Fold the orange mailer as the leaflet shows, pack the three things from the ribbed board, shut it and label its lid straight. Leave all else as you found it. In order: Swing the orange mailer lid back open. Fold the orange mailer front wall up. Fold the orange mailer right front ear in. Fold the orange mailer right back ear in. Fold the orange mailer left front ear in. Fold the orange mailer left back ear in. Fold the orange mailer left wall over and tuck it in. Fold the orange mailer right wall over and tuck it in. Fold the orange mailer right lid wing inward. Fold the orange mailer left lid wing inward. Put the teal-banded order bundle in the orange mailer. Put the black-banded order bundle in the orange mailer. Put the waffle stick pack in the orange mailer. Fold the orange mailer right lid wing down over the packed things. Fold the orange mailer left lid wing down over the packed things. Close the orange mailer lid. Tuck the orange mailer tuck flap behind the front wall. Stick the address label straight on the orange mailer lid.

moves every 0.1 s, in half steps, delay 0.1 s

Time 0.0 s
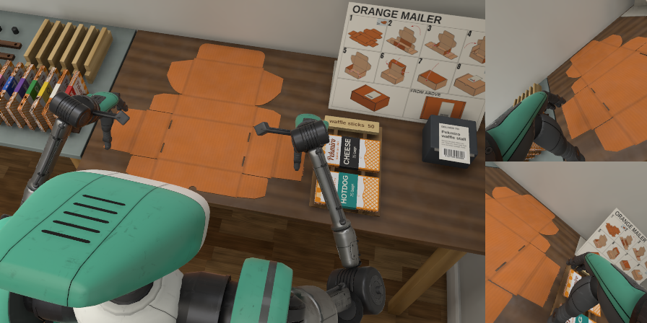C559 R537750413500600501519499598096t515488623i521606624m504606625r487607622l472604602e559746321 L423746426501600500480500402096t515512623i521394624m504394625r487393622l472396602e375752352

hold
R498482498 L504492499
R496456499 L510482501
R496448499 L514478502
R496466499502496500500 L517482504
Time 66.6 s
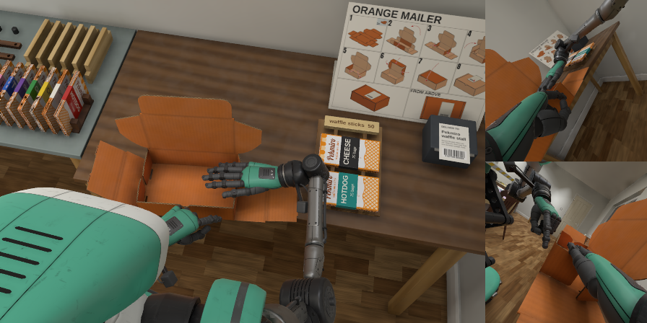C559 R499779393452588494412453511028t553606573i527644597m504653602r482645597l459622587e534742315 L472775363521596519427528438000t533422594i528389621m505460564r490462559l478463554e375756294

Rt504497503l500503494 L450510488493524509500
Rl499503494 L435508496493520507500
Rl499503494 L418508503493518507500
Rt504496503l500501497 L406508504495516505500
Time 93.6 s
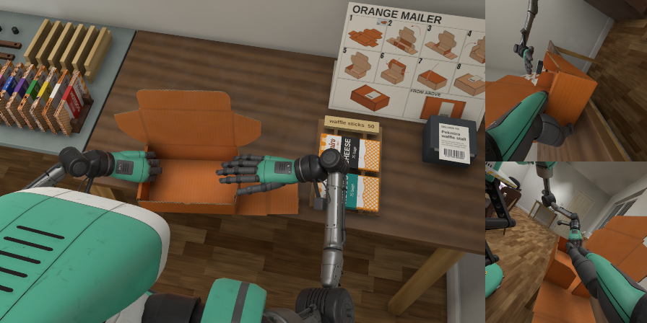C559 R512766389459591500409460514030t556604575i527644597m504653602r482645597l460623585e544740306 L439775410518583552403507522004t516460622i521441625m504442624r487443621l473444609e348735334

R567508475504516485500 L501510510502512502500
R567514473502520484500 L502510514502516502500
R563516472500520484500 L502508516504518499500
R540512481498514488500 L500508516504512499500
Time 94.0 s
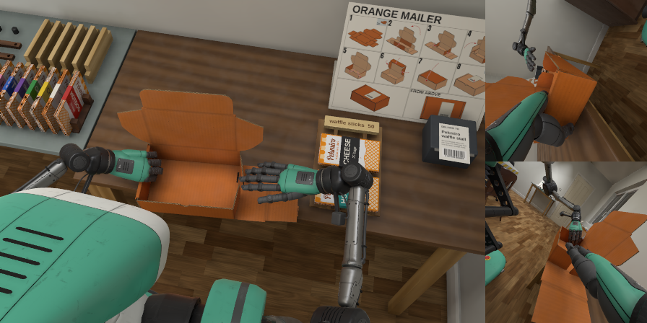C559 R527768383470595507408469525030t556604575i527644597m504653602r482645597l460623585e550739295 L440775411522584550405506532003t517460623i522441626m504442624r487444622l473444609e350734337

hold
R500502502
hold
Lt499479490r501504498
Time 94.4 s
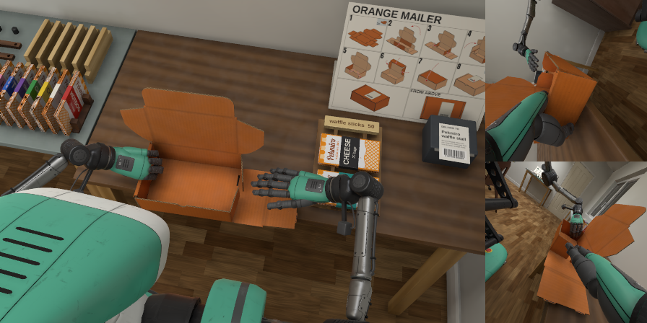C559 R531769381474596508408473529030t556604575i527644597m504653602r482645597l460623585e551739293 L440775411524584549406507535003t517460623i522441626m504442624r487444622l473444609e351734338

hold
hold
R501502504
hold
hold
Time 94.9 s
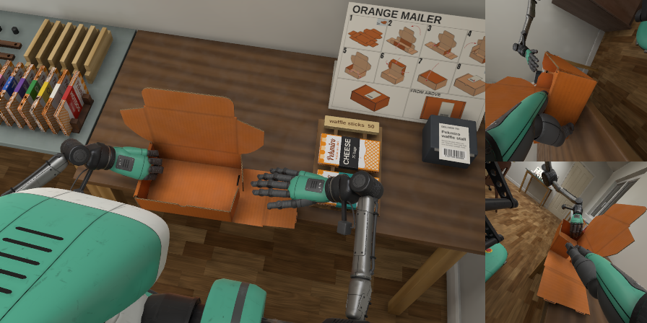C559 R531769382474596508408473529030t556604575i527644597m504653602r482645597l460623585e551739294 L440775411524584549406506535003t517460622i522441626m504442624r488444621l473444609e351734338

Li498517493l501500500
hold
R499516508500494500500
R499544520499486496500
R496558529499482494500
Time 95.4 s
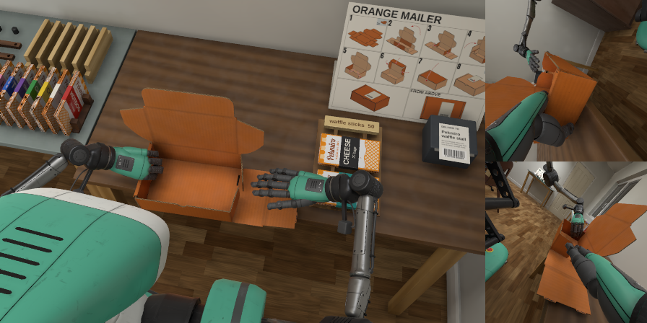C559 R531773383474596507407473524030t556604575i527644597m504653602r482645597l460623585e550739297 L440775411524584549406506535003t517460622i522441626m504442624r488444621l473444609e351734338

R489550528499484496500
R474534519500488498500
R453520514
R435510513 Lt498479490
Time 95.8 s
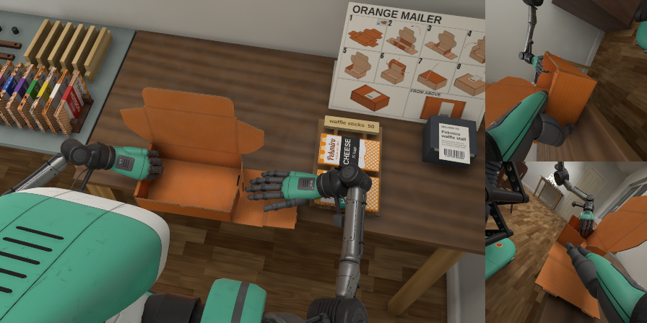C559 R525781388476597504404475516030t556604575i527644597m504653602r482645597l460623585e546739304 L440775411524584549406506535003t517460622i522441626m504442624r488444621l473444609e351734338

R421506514
R423506514r500499501
R437504510i500501499
R467502506r500499501 Lt499489496i499509497m500503499r500502499
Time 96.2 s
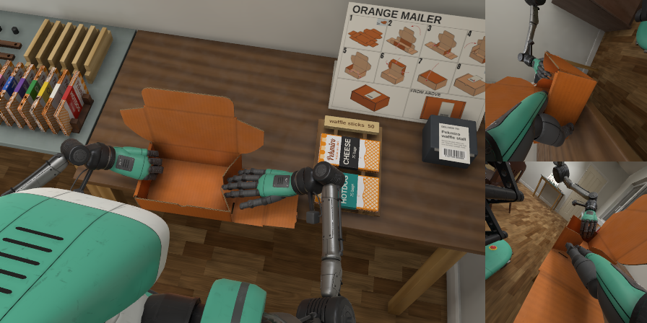C559 R511782390476597504404475516030t556604575i527644597m504653602r483644598l460623585e541743305 L440775411524584549406506535003t517460622i522441626m504442624r488444621l473444609e351734338

R502500500i500501499r500499501 Lt500501500i500501500m500501500r500500501
R535498493500502502500i500499501 L497506506i500499500m500499500r500499500l500499500
R559496488500504502500i500500499r500501499 L497504506t500501500i500498500m500498500r500498500l500498500
R569494485501504504500 L497502504t499501500i500498500m500497500r500497499l500497500
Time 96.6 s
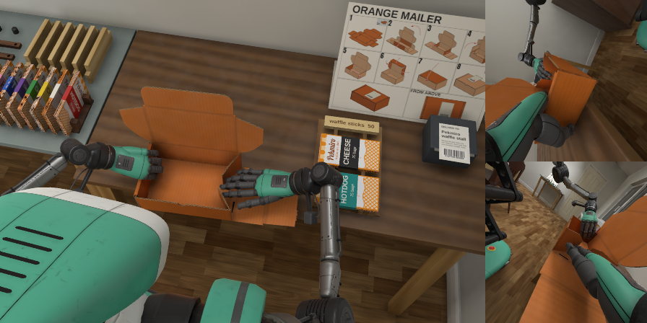C559 R514782389475597505405475517030t556604575i527644597m504653602r483643599l460623585e542742304 L440775412524583550406506535007t518462623i522439626m504441625r488443622l474443609e351734338

R564492484501504504500i500499500 L496498503t499502500i500498500m500497500r500497500l500496500
R554494479501506506500i500499501 L496490501502496502500t498510500i500492499m500491500r500490500l500491500
R537494473501510506500r500501500 L499478496501486504500t498515501i499490499m500489500r500487500l499486500
R524492469501516510500 L503466492497478506500m500492501l499488500
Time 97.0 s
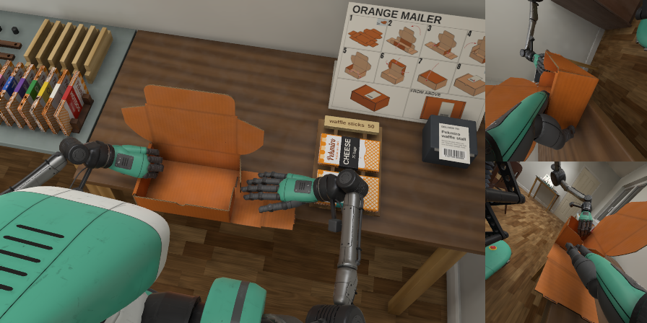C559 R527780385471596507407470522030t556604575i527643597m505653602r483645597l460623585e547741299 L440773412520584551405505531024t516471623i522431625m504432625r487433621l473433609e350734338

R517492463504520512500 L503458490495476507500t499507501
R513494460504524514500r500500499 L500452488491480505500t499499500i500502500m500502500r500501500l500501500
R508496457504526514500r500501498 L496450482484490504500t500498500l500502500
R504498457506528515500r500500499 L493452481480496503500m500502500
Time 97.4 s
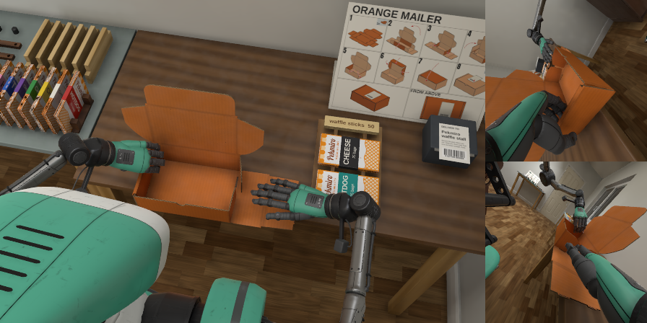C559 R529779377464592515415461536030t556604575i527643597m505653602r483645597l460623585e547743284 L439764409510588547402502518031t515476624i521430625m504430625r488430621l473428609e348731339

R501498458508528515500r500500501 L493456481478498501500
R499498460508528515500 L498466484480496501500t500497500i500504500m500504500r500504500l500505500
R499498464508526513500 L503476490480490503500m500505500
R498500468505524509500 L511482492482484502500t500497500i500504500r500505500
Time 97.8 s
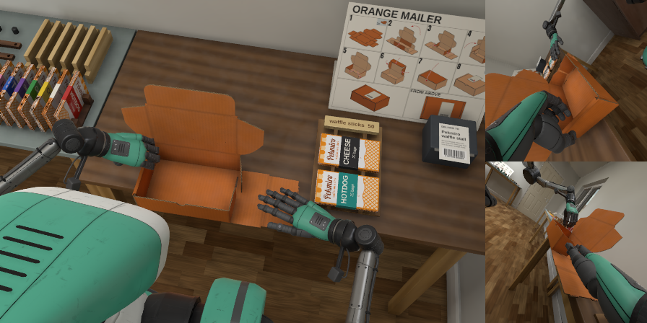C559 R529778369459587528428450549030t556604575i527643597m505653602r483645597l460623585e541746268 L438757405508594534401503513025t515474624i521433625m504434625r488433621l472432609e349729342

R496500472505522507500 L517486494484476502500t500497500i500503500
R495498474507522509500 L521490493484472502500t500499500i499500500
R495498476507520509500 L523494493484470502500t500491498i500504499m500503499
R493500475507522507500 L525496493486472500500t500501500i500499500m499500500
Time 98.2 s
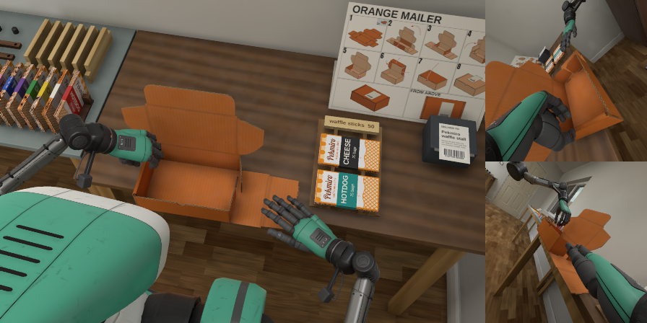C559 R529778364459583539440444557030t556604575i527643597m505653602r483645598l460623585e533747257 L442755403500597523400502494018t515470624i521436625m504436625r488436621l473433609e353730345

R491500475509524509500 L526500495486472500500t500493498i500504499m500502499
R489500475511526509500 L528506494486472498500t499503502i500499501m500499501
R489500475511528509500 L531510494488470498500t500497500i500501500m500501500
R489502479509524507500 L533514494488472498500t501491498i500504499m500503499
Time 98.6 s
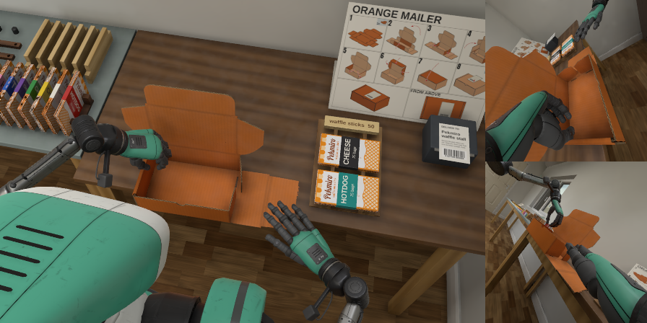C559 R527778359463577552455436563030t556604575i527643597m505653602r483645598l460623585e520748248 L448756402497599513404501474016t515468624i521437625m504437625r488436621l473433609e359733347

R492500485507518505500 L537516493488474498500t500502500i500499500m500499500
R497500492504510503500 L544528494490476497500
L552544493491476495500t499507502i500497501
L551560491491480495500
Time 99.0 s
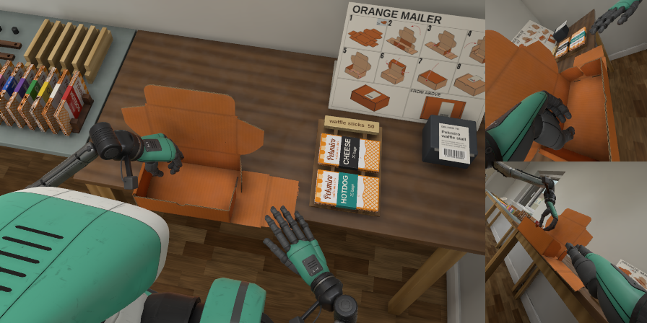C559 R526778357466574558463433564030t556604575i527643597m505653602r483645598l460623585e513748244 L457762400498600504410500456017t515469624i521437625m504436625r488436621l473433609e366738347

R500500500500500500500 L545568492493486495500
L533564494496490497500
L518552498
L506540499
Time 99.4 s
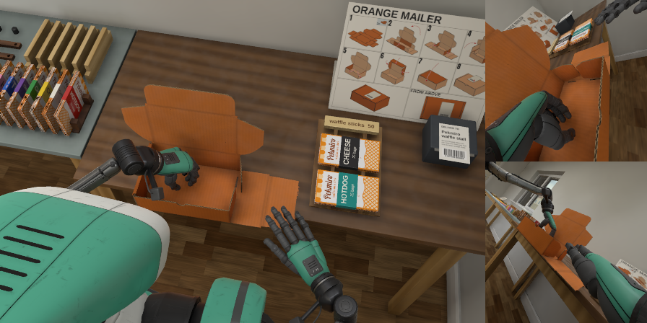C559 R526778357466574558463433564030t556604575i527643597m505653602r483645598l460623585e513748244 L464775399500600500414500449019t515470625i521436625m504436625r488436621l473433609e372743344

L500532502
L500522502
hold
hold
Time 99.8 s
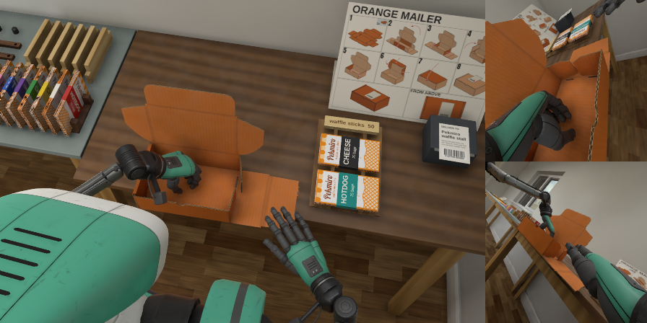C559 R526778357466574558462433564030t556604575i527643597m505653602r483645598l460623585e513748244 L465777399500600501414500449020t515471624i521436625m504436625r488436621l473433609e373743344

L498522500
hold
Lt501498500
hold
R501498504
Lt501497499
hold
